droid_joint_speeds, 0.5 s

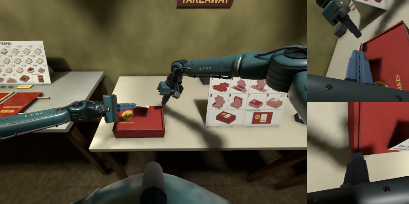R joints 101 19 -117 73 -63 58 29, 561 -56 123, 6 26 -96, -28 93 23, 0. L joints 70 61 -93 111 -16 11 24, 485 95 170, 42 -87 -26, -53 0 -85, 0. Torso joints 393. Base. Head 0 42. Camera 113 0 528, 74 0 -67, 0 -100 0

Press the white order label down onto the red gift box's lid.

[-0.01, -0.02, 0.01, -0.03, 0.01, 0.00, -0.01, 1.00, -0.04, -0.01, 0.03, -0.01, 0.01, 0.00, -0.03, 1.00, 0.000, 0.000, 0.000, 0.000, 0.00, 0.00]
